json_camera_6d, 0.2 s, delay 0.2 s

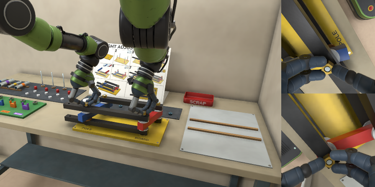R 12 78 872, 4 90 42, 73 -32 61, 7, tips 0 -13 129, 12 11 130, -12 12 130. L -218 48 935, 4 91 42, -83 27 -50, 7, tips 0 14 128, 12 -11 130, -12 -11 130. Base. Camera 496, 2 -93 -38
{"right": {"position": [0.012, 0.078, 0.872], "rotation": [-0.684, -0.287, 0.671, 0.729, -0.316, 0.608], "gripper": 0.007, "thumb": [0.000, -0.013, 0.129], "index": [0.012, 0.011, 0.130], "middle": [-0.012, 0.012, 0.130]}, "left": {"position": [-0.218, 0.048, 0.935], "rotation": [0.563, 0.321, -0.762, -0.826, 0.267, -0.497], "gripper": 0.007, "thumb": [0.000, 0.014, 0.128], "index": [0.012, -0.011, 0.130], "middle": [-0.012, -0.011, 0.130]}, "base": [0.000, 0.000, 0.000]}

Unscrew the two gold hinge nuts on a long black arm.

{"right": {"position": [0.011, 0.077, 0.872], "rotation": [-1.000, -0.022, 0.011, 0.019, -0.438, 0.899], "gripper": 0.000, "thumb": [0.000, -0.004, 0.124], "index": [0.012, 0.006, 0.127], "middle": [-0.012, 0.005, 0.127]}, "left": {"position": [-0.218, 0.048, 0.936], "rotation": [0.986, 0.079, -0.146, -0.166, 0.431, -0.887], "gripper": 0.000, "thumb": [0.000, 0.005, 0.124], "index": [0.012, -0.005, 0.127], "middle": [-0.012, -0.004, 0.127]}, "base": [0.000, 0.000, 0.000]}
